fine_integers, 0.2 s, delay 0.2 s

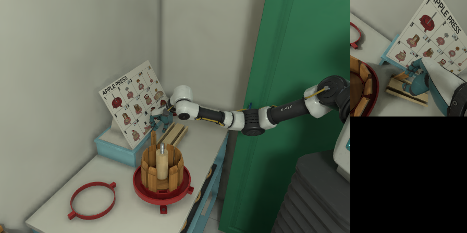R 506 -556 1034, -3 -3 -100, 69 -72 0, 26, tips 15 27 124, 24 67 125, 6 67 125, -10 40 66, -21 39 60. Base. Camera 729 379 1727, -25 -80 -55, -96 28 3
50588,-55587,103412,28947,11697,-616,2584,1460,2654,12446,2353,6729,12540,639,6747,12494,-1012,4031,6632,-2148,3904,5953,0,0,0

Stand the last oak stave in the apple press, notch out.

52284,-60762,101161,28544,13090,-81,2615,1454,2662,12447,2350,6725,12541,637,6742,12497,-1015,4036,6607,-2116,3898,5881,-5,3,-1
